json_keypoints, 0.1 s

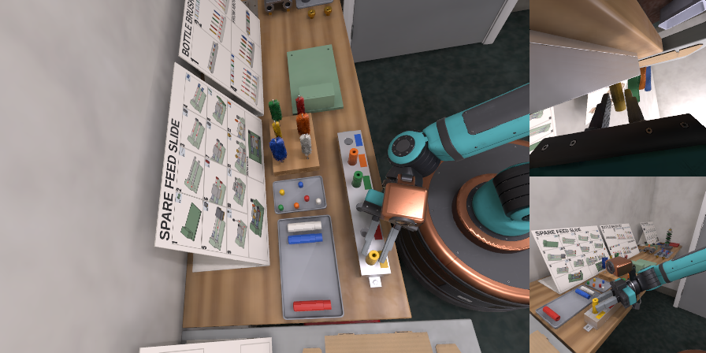R 568 50 66, 68 68 -26, -71 70 0, 25. Camera 709 144 731, 3 -46 -89, -94 29 -18
{"arm": {"points": [486.8, -32.3, 97.7, 584.4, 33.9, 66.0, 552.4, 65.7, 66.0]}}

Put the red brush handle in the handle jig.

{"arm": {"points": [472.2, -46.1, 108.7, 569.7, 20.1, 77.0, 537.8, 51.9, 77.0]}}
